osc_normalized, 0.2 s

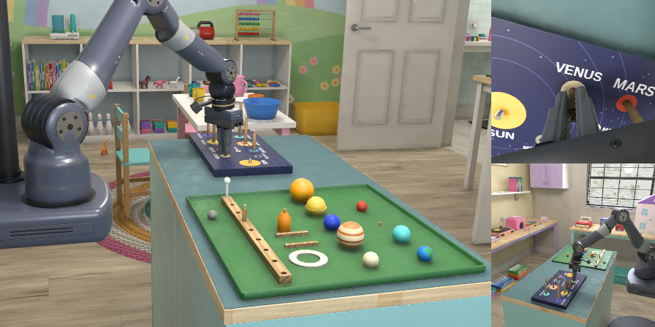R 513 284 47, 8 5 -100, -53 85 0, 9. Base. Camera 104 -1400 523, 26 92 -29, 97 -26 3

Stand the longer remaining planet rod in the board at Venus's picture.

[0.000, 0.000, 0.000, 0.000, 0.000, 0.000, 0.59, 0.000, 0.000, 0.000]
